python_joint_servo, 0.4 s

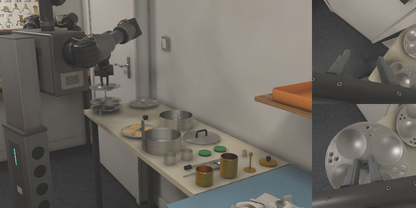R joints 103 -12 -107 91 -57 -7 -37, 486 156 973, 26 30 -92, 78 -63 1, 20. L joints 112 58 -98 117 -84 -8 -24, 539 395 1077, 42 6 -91, 14 -99 0, 60. Torso joints 751. Base. Camera -838 -1536 1455, 69 66 -28, 69 -72 -1
right.servo_j([1.797, -0.216, -1.866, 1.588, -0.991, -0.116, -0.642])
right.gripper.move(0.020)
left.servo_j([1.948, 1.012, -1.712, 2.039, -1.465, -0.141, -0.417])
left.gripper.move(0.060)
torso.move(0.751)
base.move(0.000, 0.000, 0.000)

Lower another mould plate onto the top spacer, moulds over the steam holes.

right.servo_j([1.777, -0.218, -1.880, 1.583, -0.981, -0.133, -0.650])
right.gripper.move(0.000)
